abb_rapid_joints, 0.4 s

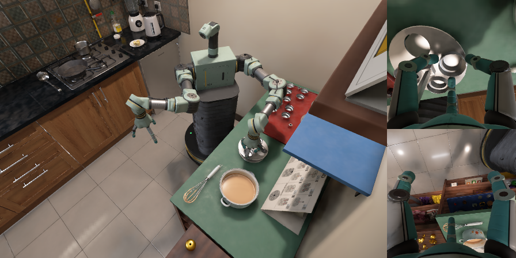R joints 98 -4 74 94 31 134 -52, 427 -486 188, 0 0 -100, 0 100 0, 142, tips 0 -82 147, 71 41 147, -71 41 147. L joints 99 13 -106 66 -106 98 -16, 602 79 64, 0 1 -100, 80 -61 0, 59, tips 0 38 146, 31 -18 146, -33 -18 146. Torso joints 245. Base. Camera 1181 -296 1069, -63 6 -77, 18 98 -6
T_ROB_R: MoveAbsJ [97.7,-4.3,74.2,94.3,31.4,133.9,-51.8], vmax, fine, tool0;
T_ROB_R: g_MoveTo 142.1;
T_ROB_R: Set_thumb [0.0,-81.8,146.7];
T_ROB_R: Set_index [70.7,40.8,146.7];
T_ROB_R: Set_middle [-70.7,40.8,146.7];
T_ROB_L: MoveAbsJ [99.1,13.4,-105.7,66.3,-106.4,97.6,-16.3], vmax, fine, tool0;
T_ROB_L: g_MoveTo 58.9;
T_ROB_L: Set_thumb [0.0,38.5,145.6];
T_ROB_L: Set_index [31.5,-18.0,146.0];
T_ROB_L: Set_middle [-32.8,-18.4,146.2];
Set_torso [244.9];
Set_base [0.0,0.0,0.0];

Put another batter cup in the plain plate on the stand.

T_ROB_L: MoveAbsJ [100.5,13.3,-105.7,66.0,-105.9,98.8,-17.1], vmax, fine, tool0;
T_ROB_L: g_MoveTo 63.1;
T_ROB_L: Set_thumb [0.0,39.5,146.1];
T_ROB_L: Set_index [33.7,-19.3,146.0];
T_ROB_L: Set_middle [-33.5,-19.2,146.2];
